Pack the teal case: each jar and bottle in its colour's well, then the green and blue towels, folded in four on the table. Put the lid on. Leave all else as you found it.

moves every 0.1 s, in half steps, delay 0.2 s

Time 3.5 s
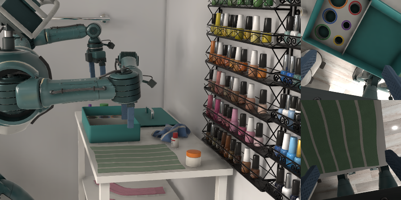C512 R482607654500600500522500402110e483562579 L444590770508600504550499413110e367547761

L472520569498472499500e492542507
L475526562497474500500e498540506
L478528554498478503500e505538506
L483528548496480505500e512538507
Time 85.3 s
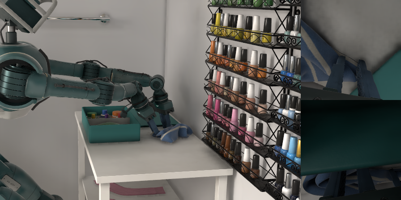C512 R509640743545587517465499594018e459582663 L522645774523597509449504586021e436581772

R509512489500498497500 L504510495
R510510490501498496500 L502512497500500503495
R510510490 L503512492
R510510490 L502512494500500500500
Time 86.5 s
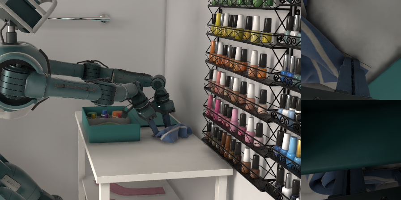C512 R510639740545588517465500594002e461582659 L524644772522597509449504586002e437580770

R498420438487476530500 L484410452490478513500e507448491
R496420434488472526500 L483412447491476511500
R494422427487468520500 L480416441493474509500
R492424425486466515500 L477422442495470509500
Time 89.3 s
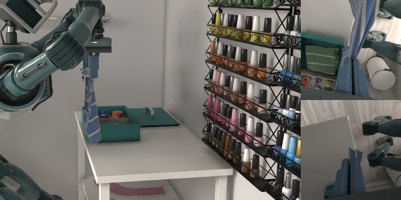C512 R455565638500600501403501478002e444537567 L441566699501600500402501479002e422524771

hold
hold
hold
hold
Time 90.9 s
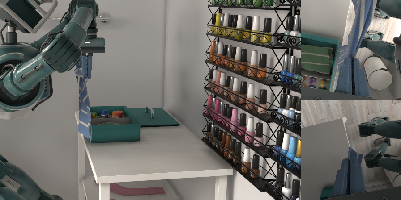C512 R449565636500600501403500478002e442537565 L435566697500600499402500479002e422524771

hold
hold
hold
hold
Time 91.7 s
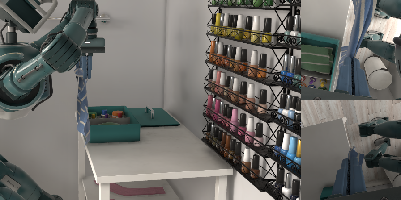C512 R449565636500600501403500478002e442537565 L435566697500600499402500479002e422524771

hold
hold
hold
hold
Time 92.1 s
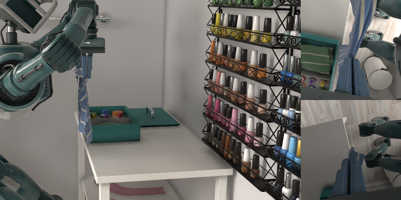C512 R449565636500600501403500478002e442537565 L435566697500600499402500479002e422524771

hold
hold
hold
hold
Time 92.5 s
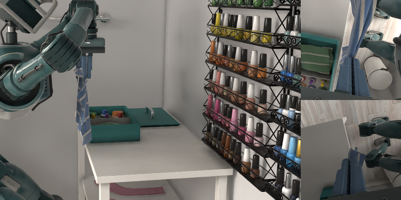C512 R449565636500600501403500478002e442537565 L435566697500600499402500479002e422524771

hold
hold
hold
R502500497
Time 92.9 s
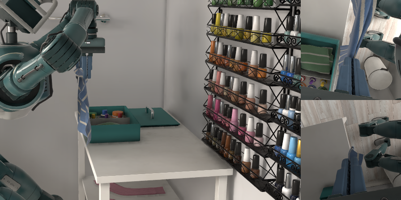C512 R449565636500600501403500478002e442537565 L435566697500600499402500479002e422524771

hold
hold
hold
hold
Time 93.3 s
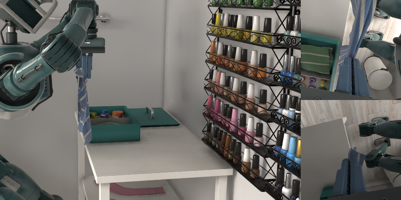C512 R449565636500600501403500478002e442537565 L435566697500600499402500479002e422524771

hold
hold
hold
hold
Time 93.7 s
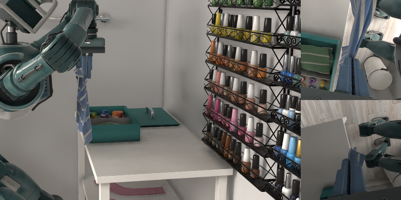C512 R449565636500600501403500478002e442537565 L435566697500600499402500479002e422524771

hold
hold
hold
hold
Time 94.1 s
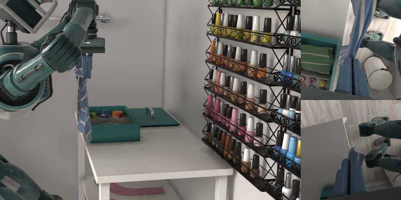C512 R449565636500600501403500478002e442538565 L435566697500600499402500479002e422524771

hold
hold
hold
hold
hold
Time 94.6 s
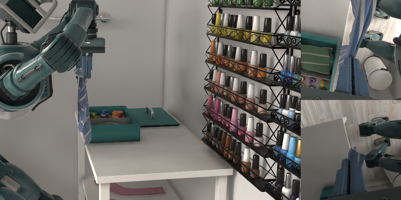C512 R449565636500600501403500478002e442538565 L435566697500600499402500479002e422524771

hold
hold
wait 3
R501498486 L500524490
R504500475 L503550480
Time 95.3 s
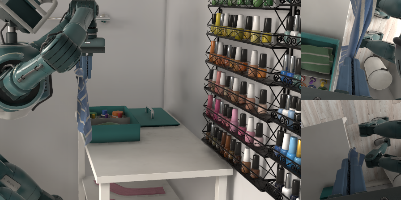C512 R449565636500600501403500478002e442538565 L435566697500600499402500479002e422524771

R513522477 L511568483
R523546487 L523576493e522524494
R547552501 L544566506
R568550510 L562552515
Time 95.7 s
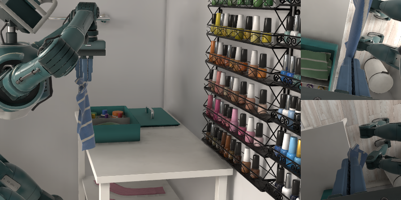C512 R451568632500600501403500478002e440540563 L436577694500600499402500479002e425526769

R581550517e527510518 L574546519
R582548515 L575544520
R582548515 L575544520
R582550515 L575544520
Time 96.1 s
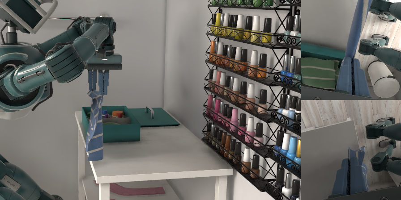C512 R465579635499600501403499478002e445544564 L449588696500600499402500479002e430533769

R582552515 L575546520e516528495
R580552514 L572546521e516526492
R580552514 L572546521e517530491
R582554515 L572546521e517530488
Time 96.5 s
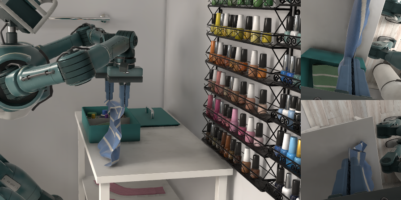C512 R482590639499600501403499478002e451548570 L465597699500600499402499479002e434540769

R582554515 L572548521e518532486
R579552516 L572548521e519530482
R579552516 L572548521
R579554513497500498500 L572546521
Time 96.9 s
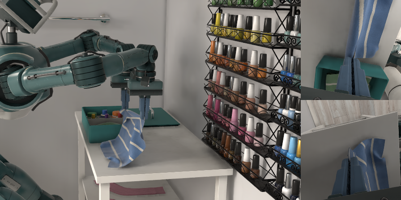C512 R499601642499600501403499478002e458551577 L480607703500600499402499479002e437547766

R568546510 L562540518
R552536508 L546532516
R530520503 L527518511501498498500
hold
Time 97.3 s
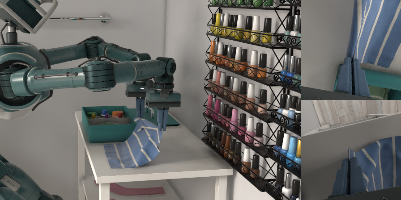C512 R513611646499600501403499477002e465555587 L494615706499600499402499479002e442554761

hold
hold
hold
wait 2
R478508503498504499500 L485506513500504500500
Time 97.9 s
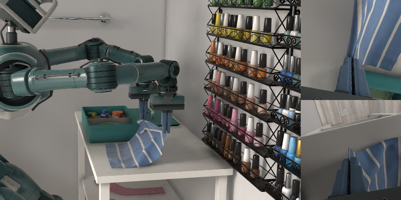C512 R516612646499600501403500477002e466556589 L496617706500600499402500478002e442555759

R451518508498506499500 L465512519502506501500
R430524509500508497500e485498471 L450516519502506501500e482496539
R422530506501508496500 L439520516502506501500e479494540
R422532500501506493500 L433526509501506506500e481504538
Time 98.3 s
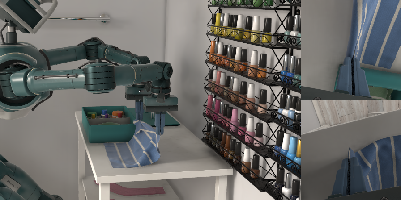C512 R510614647500600500402500479002e465557587 L492618707500600499402500480002e441555763

R424534494500504490500 L430530502499504507500e486508527
R427536489500502490500 L434532497499502507500
R433536489501500488500 L441534495501500508500
R446536488501500488500 L458536495499500507500
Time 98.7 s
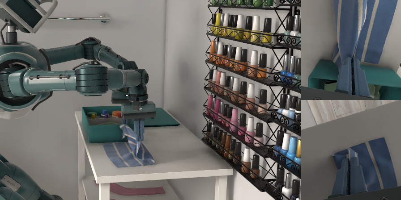C512 R491621648507600501402507483002e461557579 L476623708497600499401496484002e437555770

R453540489503502490500 L474540498499500504500
R461540492502502491500 L493542502501500498500
R465542493499500492500 L506544505502500494500
R469540494501500493500 L514544505502500491500
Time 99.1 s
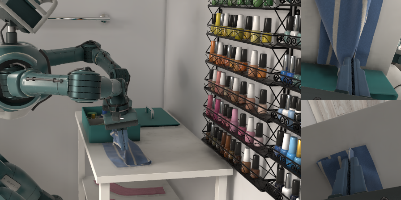C512 R480629646515599503403515483002e456561572 L468631707493600498402493484002e436559773

R473534492501502493500 L514538505503500490500
R484520495 L509524505
hold
R501504498500500500500
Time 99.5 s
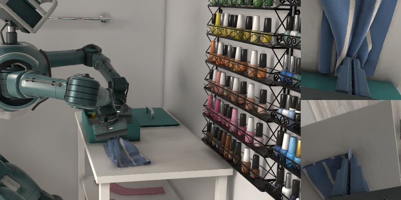C512 R474636645520598504403520483002e455565570 L470638707499600499401499483002e437563772

hold
hold
R501500498498502499516 L504502505501502498516
hold
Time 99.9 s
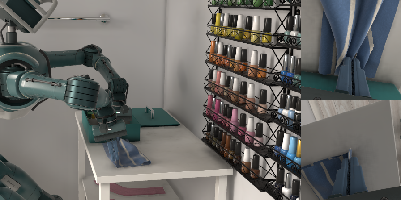C512 R473637645520598504404521483002e455565570 L470639707500600499401499483002e437563772

L502502504500500500500
hold
R497504500 L500502500500500497500e500492500
R482512497499500502500 L488508499501500488500
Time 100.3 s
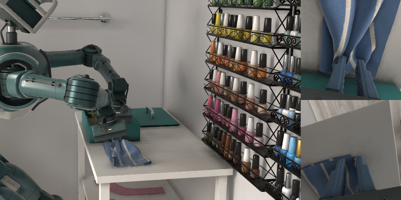C512 R473637644521598504404521484018e455565570 L470640708500600500401500484018e437563772

R468518493499500507500 L471512495505500481500
R463500492497500518500 L453510492504500485500
R463470492495498526500 L443504489501500493500
R479440484496492525500 L440494489
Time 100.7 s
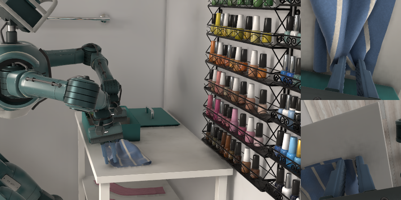C512 R470640644518598503403519484018e455566569 L467641707508600501402508484018e436562773

R498426470497484518500 L447482490499498504540
R504434455497470510500 L477460487499490514540
R506450444499458504500 L508444483497480520540e504472488
R505460441499454502500e446494456 L524460476496466515500e512482479
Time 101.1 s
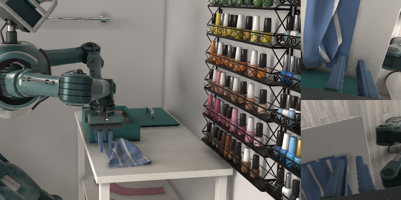C512 R465626638501600500403501474018e451562566 L454639705508600501402508482024e435561775

R507462442498452499500e447496461 L529486472498454506500e518496471
R507462442500450500500 L531498473499448502500e516500472
R505460441499450502500 L528500474500446500500
R505456441499452502500 L525500474500448500500
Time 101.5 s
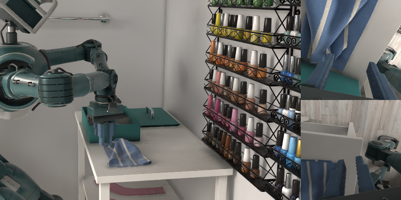C512 R466617626500600500419501442018e440560556 L459632700500600500411500455060e438557770

R508456441500454500500 L527500475500448500500
R506462446498468499500 L527500475500448500500
R504468455498484499500 L528500474500446500500
R501482476 L527502475500448500500e513496467
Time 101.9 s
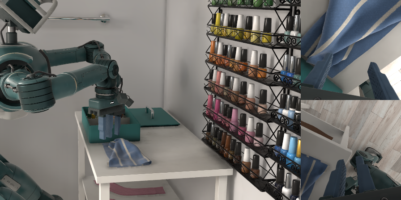C512 R467608613500600501443501418018e428562550 L465632694500600500436500423060e441558764

L527502475500448500500
R500500500499500502500 L527500475500448500500
R502500501 L527500475500448500500
L527500475501448498500
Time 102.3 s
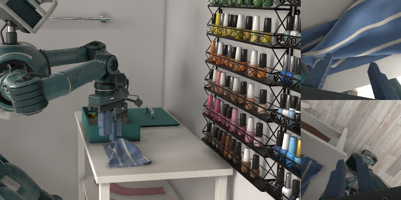C512 R467605608500600500447500415018e424563548 L471632688500600500472500404060e444558757

L528500474501450498500
L532500469498462499500
L534500469498476499500
L523500480
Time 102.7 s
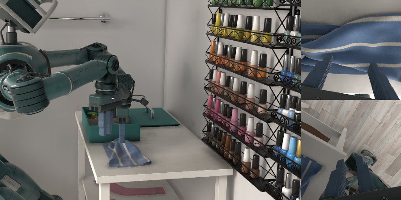C512 R468604608500600500447500415018e424563548 L477632682500600500509500400060e446559750

L506500492500498500500
hold
hold
L491500475500500500484e502494481
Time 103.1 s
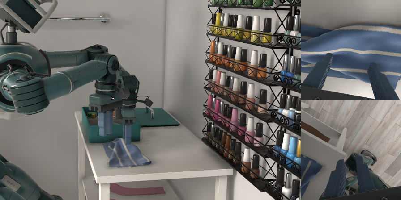C512 R468604608500600500447500415018e424563548 L481632679500600500517500401060e447561744

L480502447500498500500e505494458
L472502425501496498500
L467502411501496498500
L464502406502496501500
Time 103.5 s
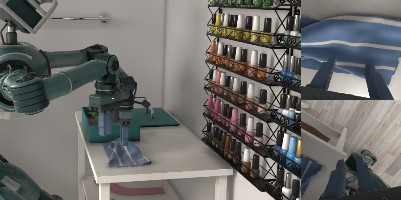C512 R468605608500600500447500415018e424563548 L478632671500600500518500402044e448560740

L464502409502496501500
L472502425500496500500
L478502443e492500448
L489500469
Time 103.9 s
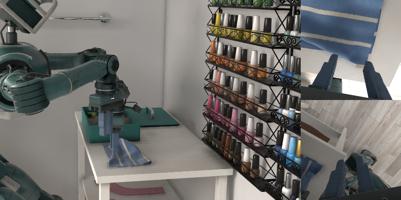C512 R468604608500600500447500415018e425563548 L470633651500600501521501402044e448562723

hold
L500500500
hold
L500504500
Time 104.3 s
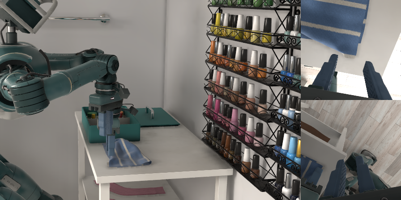C512 R468604608500600500447500415018e425563548 L468633646500600501522501402044e446562715

L503520502
L506538502
L504544501
L502542501
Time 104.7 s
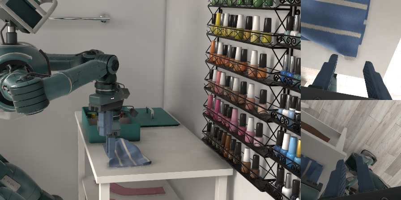C512 R468604608500600500447500415018e424563548 L469636646500600501521501402044e447563716

L502534501
L502526501
L500514500
hold
